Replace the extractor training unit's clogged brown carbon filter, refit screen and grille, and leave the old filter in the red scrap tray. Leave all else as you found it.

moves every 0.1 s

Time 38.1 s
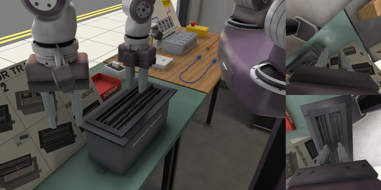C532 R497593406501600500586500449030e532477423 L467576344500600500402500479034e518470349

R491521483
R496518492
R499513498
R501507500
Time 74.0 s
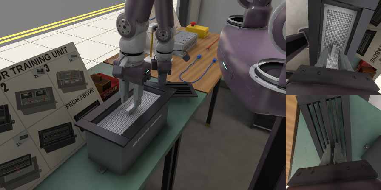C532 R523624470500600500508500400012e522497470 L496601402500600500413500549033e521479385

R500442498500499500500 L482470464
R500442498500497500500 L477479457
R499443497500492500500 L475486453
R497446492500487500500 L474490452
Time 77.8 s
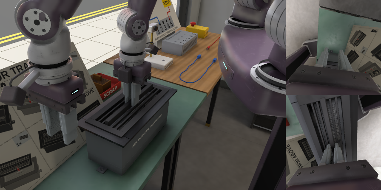C532 R495601403500600500586500450012e528484419 L464585345500600500413500549033e513477349

hold
R501499501
hold
hold
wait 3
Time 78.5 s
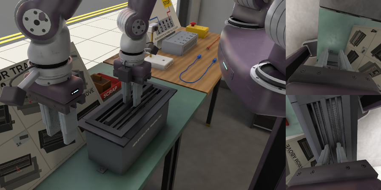C532 R495601403500600500586500450024e528484419 L464585345500600500413500549033e513477349

R501490501500500500540
R502480501500500500540
R503470504500500500540
R506464509500500500530
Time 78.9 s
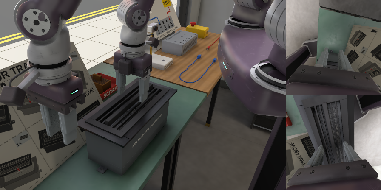C532 R495594403500600500586500450071e531479421 L464585345500600500413500549033e513477349

R510462517
R514465524
R516470526
R516475525
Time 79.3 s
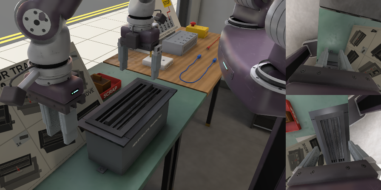C532 R500579412499600499586500450094e540467429 L464585345500600500413500549033e513477349

R513481520
R509487514
R505494507
R502498503
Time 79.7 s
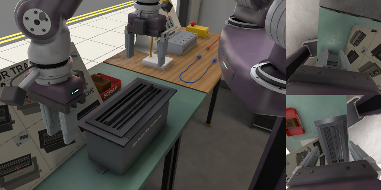C532 R504574418500600499586500450094e545462433 L464585345500600500413500549033e513477349

hold
hold
hold
hold
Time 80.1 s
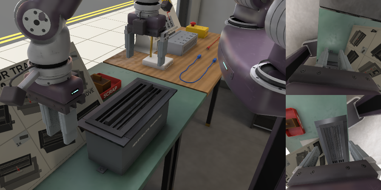C532 R504574418500600500586500450094e545462433 L464585345500600500413500549033e513477349

hold
hold
hold
hold
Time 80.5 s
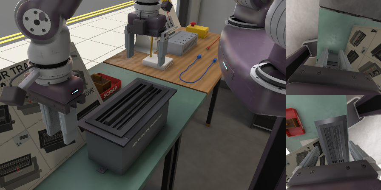C532 R504574418500600500586500450094e545462433 L464585345500600500413500549033e513477349

done
